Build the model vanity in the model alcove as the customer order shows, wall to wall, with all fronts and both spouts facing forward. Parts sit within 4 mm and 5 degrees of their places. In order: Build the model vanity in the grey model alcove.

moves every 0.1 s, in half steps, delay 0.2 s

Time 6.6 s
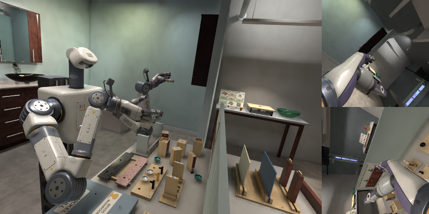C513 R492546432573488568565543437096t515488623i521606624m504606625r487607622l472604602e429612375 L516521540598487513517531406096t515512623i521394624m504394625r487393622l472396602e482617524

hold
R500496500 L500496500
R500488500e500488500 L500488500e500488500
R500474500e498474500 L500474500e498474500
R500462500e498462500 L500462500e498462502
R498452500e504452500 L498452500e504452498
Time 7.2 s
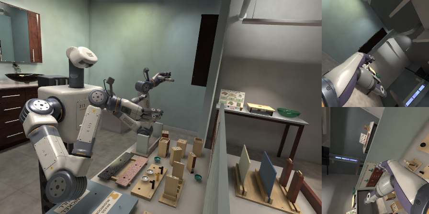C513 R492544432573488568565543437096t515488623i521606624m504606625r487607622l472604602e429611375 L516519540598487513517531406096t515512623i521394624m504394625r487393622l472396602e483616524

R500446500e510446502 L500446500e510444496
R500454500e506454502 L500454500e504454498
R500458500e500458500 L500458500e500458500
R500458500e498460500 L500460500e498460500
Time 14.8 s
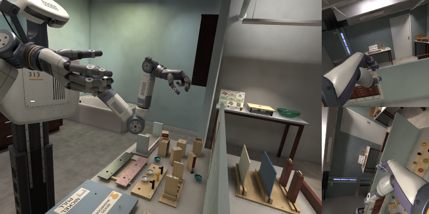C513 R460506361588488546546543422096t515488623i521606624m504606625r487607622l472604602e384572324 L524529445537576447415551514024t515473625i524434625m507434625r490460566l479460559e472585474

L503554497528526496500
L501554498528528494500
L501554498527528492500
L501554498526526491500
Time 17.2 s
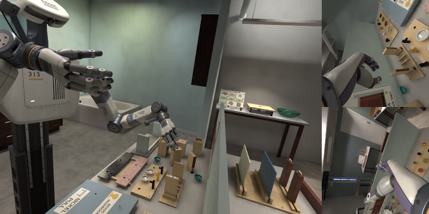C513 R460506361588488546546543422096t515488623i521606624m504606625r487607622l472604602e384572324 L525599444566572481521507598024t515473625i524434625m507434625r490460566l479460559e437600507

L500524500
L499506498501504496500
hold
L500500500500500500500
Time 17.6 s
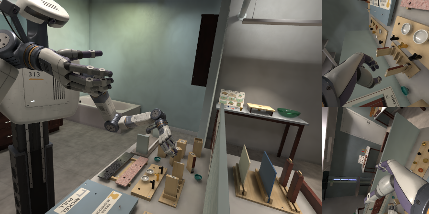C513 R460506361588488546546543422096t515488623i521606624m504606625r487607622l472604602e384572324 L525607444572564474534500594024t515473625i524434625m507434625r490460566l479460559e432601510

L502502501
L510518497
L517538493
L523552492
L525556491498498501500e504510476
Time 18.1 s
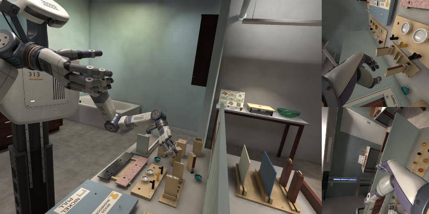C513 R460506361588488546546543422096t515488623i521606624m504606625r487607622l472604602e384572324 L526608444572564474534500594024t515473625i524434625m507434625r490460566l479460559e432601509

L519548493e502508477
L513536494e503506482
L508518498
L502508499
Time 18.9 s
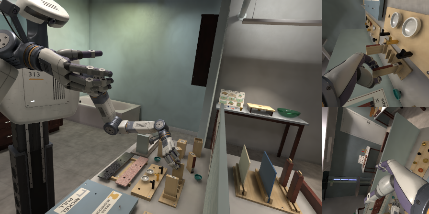C513 R460506361588488546546543422096t515488623i521606624m504606625r487607622l472604602e384572324 L532622442572564474533501594024t515473625i524434625m507434625r490460566l479460559e433603504

Lt500495500i500504500m500505500
Lt500495500i500504500m500505500
Lt500495500i500504500m500505500
Lt500495500i500505500m500505500
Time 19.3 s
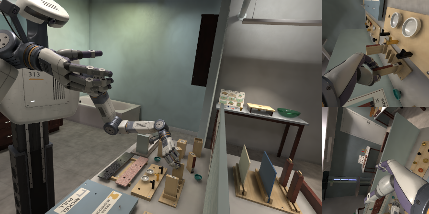C513 R460506361588488546546543422096t515488623i521606624m504606625r487607622l472604602e384572324 L531622442572564474533501594010t515465625i524439625m507440625r490460566l479460559e433603504

Lt500500499i500505500m500499500
Lt500494498i500501500m500502499
Lt501485495i499503498m499506497r500500498l500500498
Lt502478492i498507496m499509495r500500497
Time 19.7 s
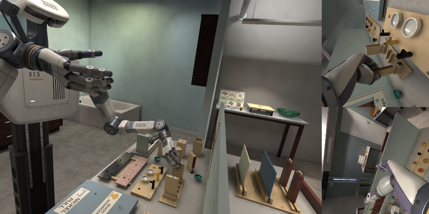C513 R460506361588488546546543422096t515488623i521606624m504606625r487607622l472604602e384572324 L531622442572564474533501594007t515465625i524443626m507442626r490460566l479460559e433603504

Lt503479492i498509496m499510495r500500497l500500497
Lr500500497
Lt502480492r500500497l501499498
Lr500500497l501499498
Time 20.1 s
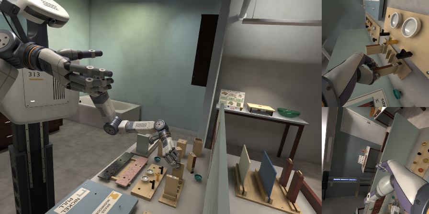C513 R460506361588488546546543422096t515488623i521606624m504606625r487607622l472604602e384572324 L531622442572564474533501594004t515462624i523442625m506443625r490460562l479460556e433603504

Lr500500497l500499498
hold
Lr500499497l500500498
L500490500
L500472500l500499498
L500448500
L500426500r499499499
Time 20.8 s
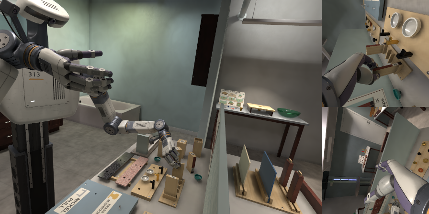C513 R460506361588488546546543422096t515488623i521606624m504606625r487607622l472604602e384572324 L531621442572564474533501594004t515462624i523442625m506443625r490459557l479459552e433603504

L500410500e532484512
L501398502500502500500e540480510
L496392509i498510496r500498499e541474513
L486394523e534472524
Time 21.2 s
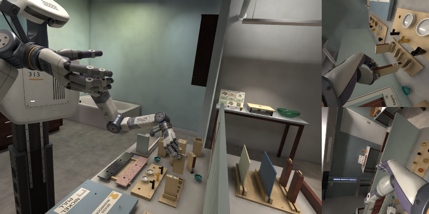C513 R460506361588488546546543422096t515488623i521606624m504606625r487607622l472604602e384572324 L531607442572564474533501594004t515462624i523442625m506443625r490458556l478458551e438600507

L473410545e514476534
L459436568e485484542
L448458583e459492545
L442480591e440498539
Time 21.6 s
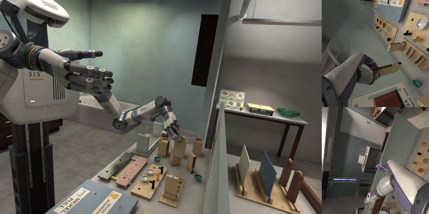C513 R460506361588488546546543422096t515488623i521606624m504606625r487607622l472604602e384572324 L528584448572564474534501594004t515462624i523442625m506443625r490457556l478458551e442594514

L441494595e430504532
L440500596502502499500e428504526
L441502595e429504522
L441502595e432502517
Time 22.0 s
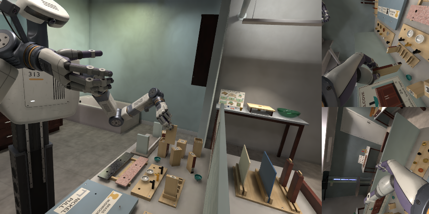C513 R460506361588488546546543422096t515488623i521606624m504606625r487607622l472604602e384572324 L517580465572564473534501594004t515462624i523442625m506443625r490457556l478458551e432595520

L441502595
L442502597
L442504597
L440506598
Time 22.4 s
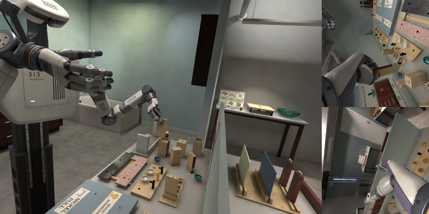C513 R460506361588488546546543422096t515488623i521606624m504606625r487607622l472604602e384572324 L505580485572564473535500594004t515462624i523442625m506443625r490457556l478458551e418595524

L441516593e428476524
L444532590501502502500e424472525
L454554579e422470520
L465578560e434484500
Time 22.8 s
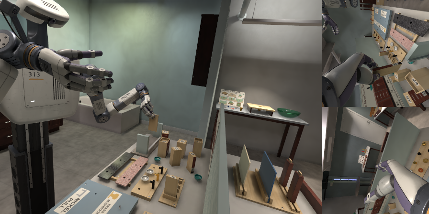C513 R460506361588488546546543422096t515488623i521606624m504606625r487607622l472604602e384572324 L491582507572564473535500594004t515462624i523442625m506443625r490457556l478458551e400591528

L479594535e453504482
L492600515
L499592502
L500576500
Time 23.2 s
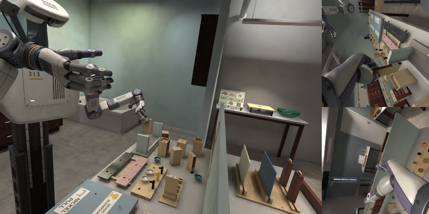C513 R460506361588488546546543422096t515488623i521606624m504606625r487607622l472604602e384572324 L484596517572564472536500593004t515462624i523442625m506443625r490457556l478458551e391590527

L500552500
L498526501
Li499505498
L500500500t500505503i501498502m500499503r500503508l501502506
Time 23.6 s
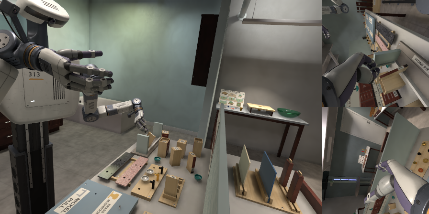C513 R460506361588488546546543422096t515488623i521606624m504606625r487607622l472604602e384572324 L484612518571564472536500593000t515454622i523446624m506447623r490457556l478458551e389593522

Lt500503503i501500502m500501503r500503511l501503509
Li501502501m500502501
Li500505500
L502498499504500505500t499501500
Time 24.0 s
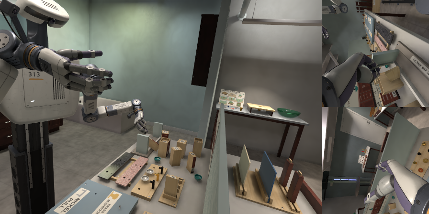C513 R460506361588488546546543422096t515488623i521606624m504606625r487607622l472604602e384572324 L484613518571564473536500593000t516457624i523444625m506447626r490460563l479460557e389593522

L508496498507500519500t499505500i500498500m501496500
L513494496512498530500t500511500i501490501m501490500
L515494496514498534500t500512499i500490499m500488500
L515496496514498534500i500491499
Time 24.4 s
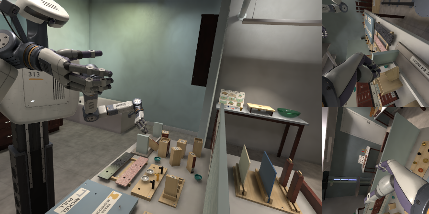C513 R460506361588488546546543422096t515488623i521606624m504606625r487607622l472604602e384572324 L484613518568569474536500593000t515459625i524448626m506448625r490460566l479461560e391592524

L513496496514498536500
L513496496512498536500
L515496496512498534500e551464540
L515498496514498534500e550452546
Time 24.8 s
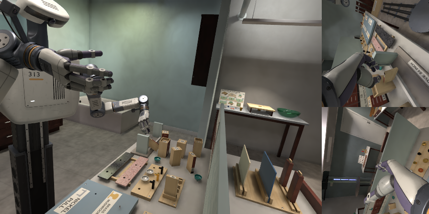C513 R460506361588488546546543422096t515488623i521606624m504606625r487607622l472604602e384572324 L487612517549586483535499594019t515471624i524436625m506436625r490460566l479461560e399587533

L515498496514498534500e554446545
L515500496512498534500
L515500496512498534500
L517500493512498534500e566462519
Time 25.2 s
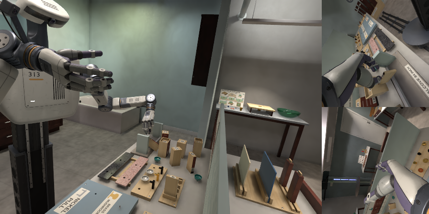C513 R460506361588488546546543422096t515488623i521606624m504606625r487607622l472604602e384572324 L489612517526596492534499594020t515471624i524435625m506436625r490460566l479461560e410577542

L517500495512498534500e569446522
L515500496512498534500e569442518
L515502496512498536500
L515502496512498534500e573456500
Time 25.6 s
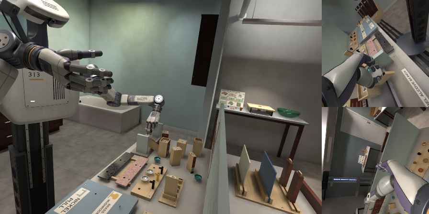C513 R460506361588488546546543422096t515488623i521606624m504606625r487607622l472604602e384572324 L491612516501600501533499595020t515471624i524435625m506436625r490460566l479461560e424569546

L517504495512498534500e574448498
L515506494512498534500e577442493
L513508494512498534500e577448485
L510506499510498528500
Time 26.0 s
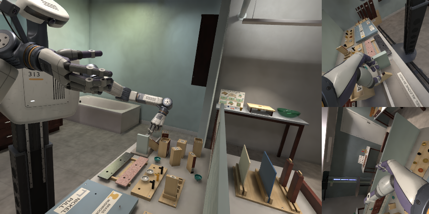C513 R460506361588488546546543422096t515488623i521606624m504606625r487607622l472604602e384572324 L494613515475596509532499595020t515471624i524435625m506436625r490460566l479461560e439558547

hold
L501500502501500504500
hold
hold
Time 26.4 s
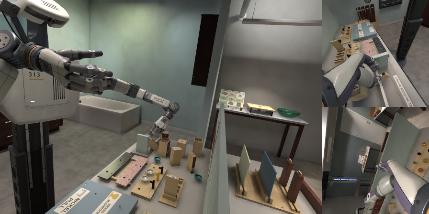C513 R460506361588488546546543422096t515488623i521606624m504606625r487607622l472604602e384572324 L495614515457589515531498595020t515471624i524435625m506436625r490460566l479461560e451550544

L496520499
L494540500498498501500
L490548503
L493546504
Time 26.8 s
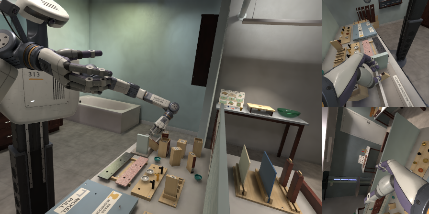C513 R460506361588488546546543422096t515488623i521606624m504606625r487607622l472604602e384572324 L495615515457589515531499595020t515471624i524435625m506436625r490460566l479461560e451550544

L492538502
L494530502
L496516501
hold
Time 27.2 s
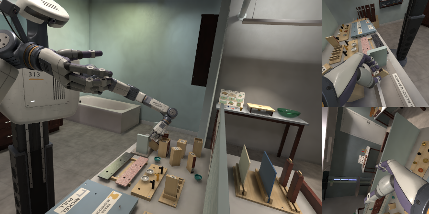C513 R460506361588488546546543422096t515488623i521606624m504606625r487607622l472604602e384572324 L493624516456589514530500595020t515471624i524435625m506436625r490460566l479461560e451555543

hold
L500500500t500496500i500504500m500505500
hold
Li500504500m500505500
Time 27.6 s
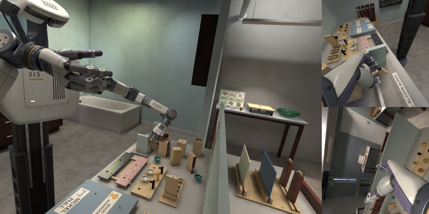C513 R460506361588488546546543422096t515488623i521606624m504606625r487607622l472604602e384572324 L492626516456589514530500595019t515470624i524436625m506437625r490460566l479461560e450556543

Lt500497500i500504500m500505500
Li500504500m500505500
Lt500497500i500504500m500505500
Lt500501500i500505500m500500499
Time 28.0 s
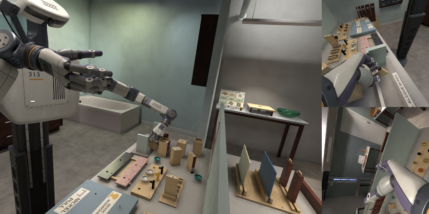C513 R460506361588488546546543422096t515488623i521606624m504606625r487607622l472604602e384572324 L492626516456589514530500595009t515466624i524441625m506443626r490460566l479461560e450556543

Li500505500m500500499
Lt500499500i499500500m500502499
Lt500491498i499501499m500505499r500500499l500500499
Lt501484495i498504498m500507497r500500497l500500497
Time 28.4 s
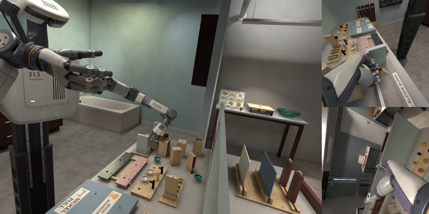C513 R460506361588488546546543422096t515488623i521606624m504606625r487607622l472604602e384572324 L492626516456589514530500595008t515468624i524445626m506444625r490460566l479461560e450556543

Lt502482494i498507497m499509496l501500497
Lr500500497
Lt501484495i499508497r500500497l501499497
hold
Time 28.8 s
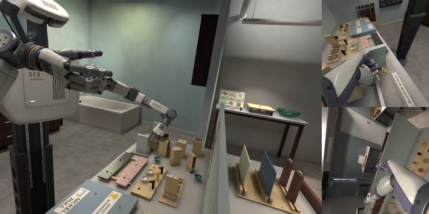C513 R460506361588488546546543422096t515488623i521606624m504606625r487607622l472604602e384572324 L492626516456589514530500595004t516465624i523445625m506446625r490460564l479461557e450556543

Lr500500497l500500498
Lr500500497l500500498
hold
L496496501499500498500t501484494r500499497l500499498
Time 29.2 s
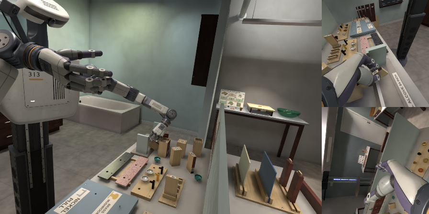C513 R460506361588488546546543422096t515488623i521606624m504606625r487607622l472604602e384572324 L492626516456589514530500595004t516465624i524445625m506446625r490460560l479460555e450556543

L488488503498500494500e484482517
L485486504496502485500e464480527
L485486504492504473500r500499499l500499499e444492530
L487488504488504466500
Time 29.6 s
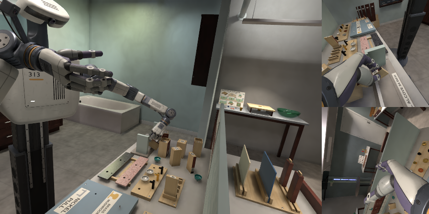C513 R460506361588488546546543422096t515488623i521606624m504606625r487607622l472604602e384572324 L491625516459590513530499595004t516465624i524445625m506446625r490459557l478460552e449554544

L487490506488502464500
L487492506488502464500r499499499
L487494506488504464500
L485498504488504464500e418544498
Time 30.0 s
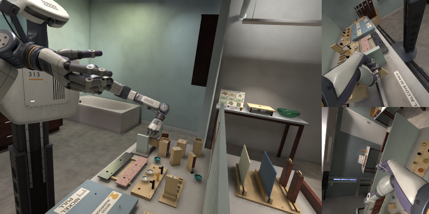C513 R460506361588488546546543422096t515488623i521606624m504606625r487607622l472604602e384572324 L489623517483598507532499595004t516465624i524445625m506446625r490458556l478459551e435556550

L485502504488504464500e420550489
L484506502488504464500e423544486
L487508504488504466500
L488508503488504466500
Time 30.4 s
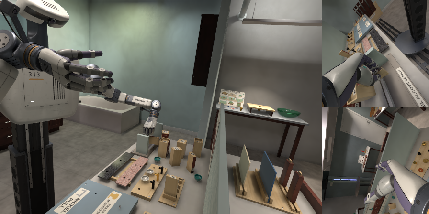C513 R460506361588488546546543422096t515488623i521606624m504606625r487607622l472604602e384572324 L487623518509600498534499594004t516465624i524445625m506446625r490458556l478459551e418564550

L488510503488504464500
L490512501486502464500
L490512501486502464500t500485494i499507497m500509495r500499500
L490512503486504464500
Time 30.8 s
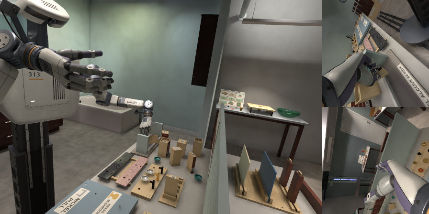C513 R460506361588488546546543422096t515488623i521606624m504606625r487607622l472604602e384572324 L486625518534593489536498593004t516465624i524445625m506446625r490458556l478459551e403571546

L492514502486504464500
L492514502486504466500
L492514502486504466500
L492514502484504465500
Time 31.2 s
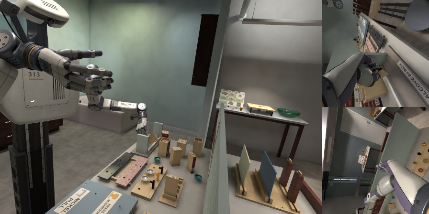C513 R460506361588488546546543422096t515488623i521606624m504606625r487607622l472604602e384572324 L485627518556580479538498592004t515465624i524445625m507446625r490457556l478459551e392578539

L492516502484504465500
L494512502488502472500
hold
L499502498499500496500
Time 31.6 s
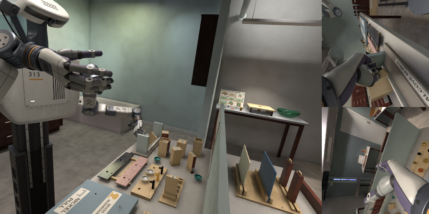C513 R460506361588488546546543422096t515488623i521606624m504606625r487607622l472604602e384572324 L484629518573561469540498592004t515465624i524445625m507446625r490457556l478459551e386585530

hold
L500500500
L500500500t500486496i498505499
L502508499496500499500t500488497i499504499m499507497
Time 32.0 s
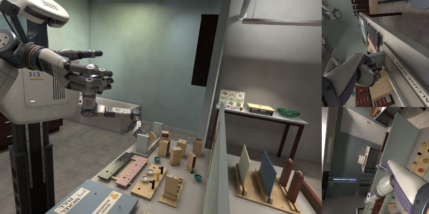C513 R460506361588488546546543422096t515488623i521606624m504606625r487607622l472604602e384572324 L484629518575558469540498592004t515465624i524445625m507446625r490457556l478459551e385587528

L502516499494500500500t499490497i499503499
L502518499496500499500t499491497m499506497
L501514502i499502499
L499508502t499492498
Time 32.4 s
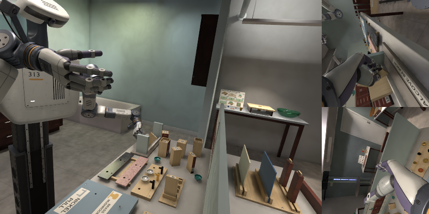C513 R460506361588488546546543422096t515488623i521606624m504606625r487607622l472604602e384572324 L484631518575557467540500592005t515465624i524445625m506446625r490457556l478459551e386588528

L494506502m500505497
L492506502t499493498
L490506503m500505498
L491506505
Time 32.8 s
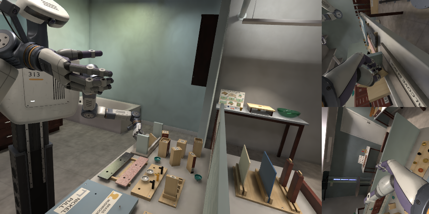C513 R460506361588488546546543422096t515488623i521606624m504606625r487607622l472604602e384572324 L483633518576556467540500592005t515466624i523445625m506446625r490457556l478459551e386589527

L493506504
L492508502t500493498i500502500r500500501
L490508503m499504498
L490508503
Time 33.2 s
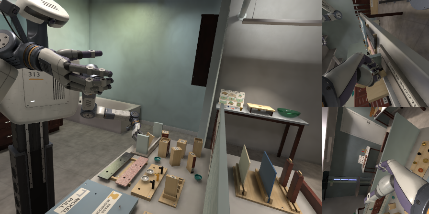C513 R460506361588488546546543422096t515488623i521606624m504606625r487607622l472604602e384572324 L482634519576556467540500592006t515466624i523445625m507446625r490457556l478459551e385589527

L495506504
L496506501
L496506501
L496504501
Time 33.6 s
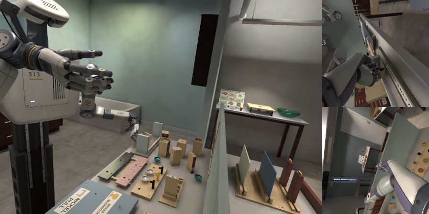C513 R460506361588488546546543422096t515488623i521606624m504606625r487607622l472604602e384572324 L480636519576556467540500592006t515466624i524444626m506446625r490457557l478459551e384589526

hold
hold
hold
L502500499502500493500
L503498497505502488500
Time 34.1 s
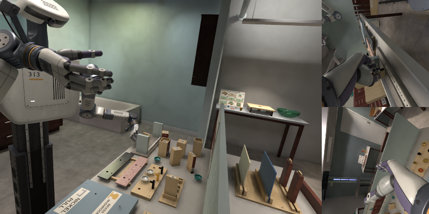C513 R460506361588488546546543422096t515488623i521606624m504606625r487607622l472604602e384572324 L479636519576556467540500592006t515466624i524444626m506446625r490457557l478459551e384589526

L505500496506502486500
L508502498504502486500
L508502498
L506502498
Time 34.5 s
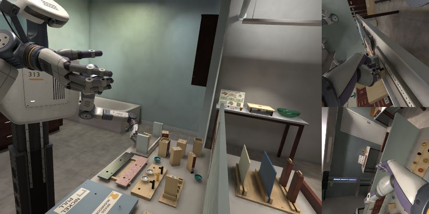C513 R460506361588488546546543422096t515488623i521606624m504606625r487607622l472604602e384572324 L480636519580551468541494591006t515466624i524444626m506446625r490457557l478459551e383590524

L504506499
L502508499
hold
hold
